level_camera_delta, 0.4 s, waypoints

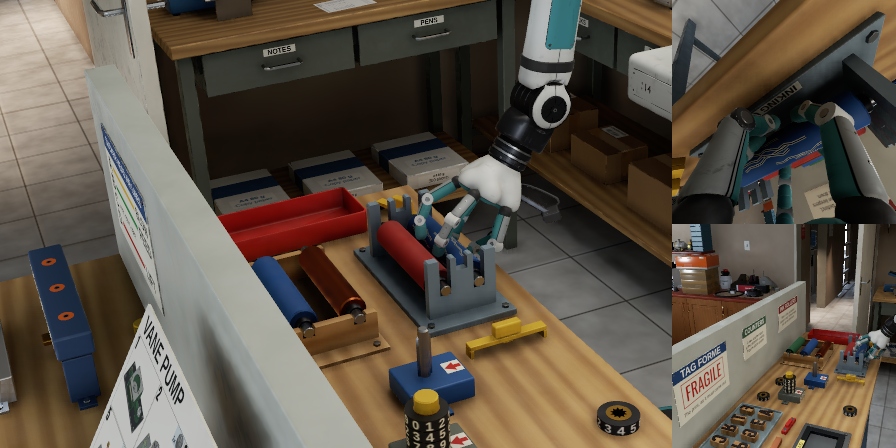R 111 797 1480, -55 81 -21, -76 -59 -28, 68, tips 0 -21 146, 28 -13 147, 29 43 146, -29 43 147, -28 -13 148. Base. Camera 844, -4 45 89, 100 8 0

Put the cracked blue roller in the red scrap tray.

R499499500500500500474t500514492i481511489m485476493r515476493l519511488 B500500500
